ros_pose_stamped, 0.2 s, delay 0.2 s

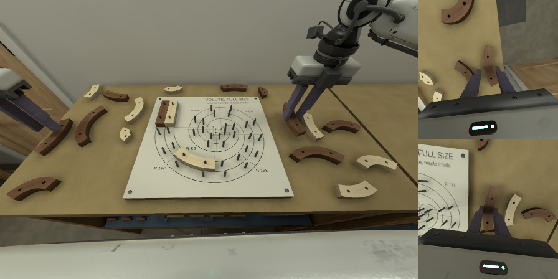R 467 -282 57, 0 0 -100, -7 -100 0, 28. L 446 481 53, 0 0 -100, 6 100 0, 44. Base. Head -2 53. Camera 144 -3 366, 60 -2 -80, -4 -100 0
right_pose: {position: {x: 0.4668, y: -0.2818, z: 0.0573}, orientation: {x: -0.999, y: 0.034, z: -0.001, w: 0.000}}
right_gripper: {position: 0.0284}
left_pose: {position: {x: 0.4458, y: 0.4813, z: 0.0534}, orientation: {x: -0.030, y: -1.000, z: 0.000, w: 0.000}}
left_gripper: {position: 0.0437}
base: {forward: 0.0000, left: 0.0000, turn_left: 0.000}
head: {pan: -0.035, tilt: 0.924}

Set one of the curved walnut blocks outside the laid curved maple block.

right_pose: {position: {x: 0.4382, y: -0.2260, z: 0.0909}, orientation: {x: -0.998, y: -0.069, z: 0.003, w: 0.000}}
right_gripper: {position: 0.0165}
left_pose: {position: {x: 0.4457, y: 0.4813, z: 0.0534}, orientation: {x: -0.030, y: -1.000, z: 0.000, w: 0.000}}
base: {forward: -0.0001, left: 0.0000, turn_left: 0.000}
